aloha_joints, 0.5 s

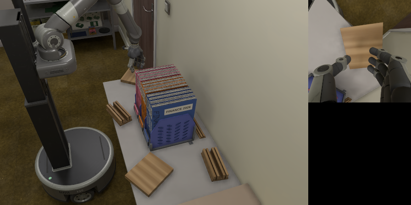R joints -21 53 1 101 -8 29 -29, 562 196 110, 0 0 -100, 73 68 0, 51, tips 0 -38 176, 30 36 179, 0 37 178, -30 37 178. Torso joints 868. Base. Camera 203 -1338 1181, 23 70 -67, 95 -30 1
[-0.358, 0.932, 0.013, 1.765, -0.144, 0.514, -0.498, 0.34, 0.000, -0.038, 0.176, 0.030, 0.036, 0.179, 0.000, 0.037, 0.178, -0.030, 0.037, 0.178, 0.868, 0.000, 0.000, 0.000]

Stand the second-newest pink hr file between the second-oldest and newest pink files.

[-0.360, 0.967, 0.039, 1.705, -0.217, 0.543, -0.605, 0.34, 0.000, -0.038, 0.176, 0.030, 0.036, 0.179, 0.000, 0.037, 0.178, -0.030, 0.037, 0.178, 0.868, 0.000, 0.000, 0.000]
